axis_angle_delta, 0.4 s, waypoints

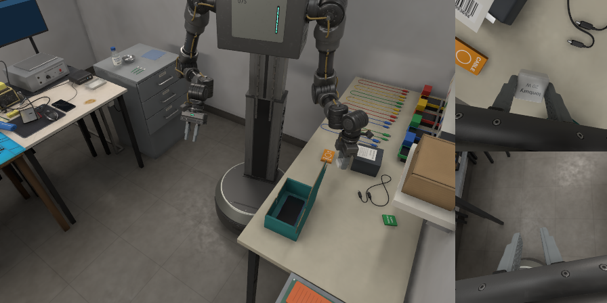R 385 -219 134, 57 0 -82, 0 -100 0, 30. L 288 439 105, 4 1 -100, 94 33 4, 43. Base. Camera 1287 326 997, -68 -28 -68, -36 93 -2

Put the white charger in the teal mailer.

right position: 0.0 -0.1 -0.1
left position: -0.1 -5.4 3.0; rotation: 0.15 -0.38 -0.91 13.0; gripper: 3.3
base: 0.0 0.0 0.0
